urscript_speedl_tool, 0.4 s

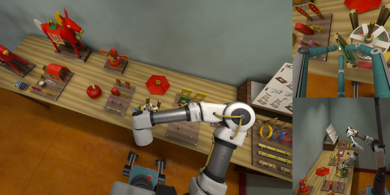R -49 812 259, -11 79 60, 64 52 -57, 23, tips 0 -18 199, 16 9 200, -15 9 200. Base. Camera 936, 0 91 41, 100 0 0

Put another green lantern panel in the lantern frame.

speedl(in_tool([0.112, -0.042, -0.142, 0.08, -0.12, -0.19]), a=5)
rq_move(220)
set_thumb([0.000, -0.003, 0.000])
set_index([0.000, 0.000, 0.000])
set_middle([0.000, 0.000, 0.000])
set_base([0.000, 0.000, 0.000])
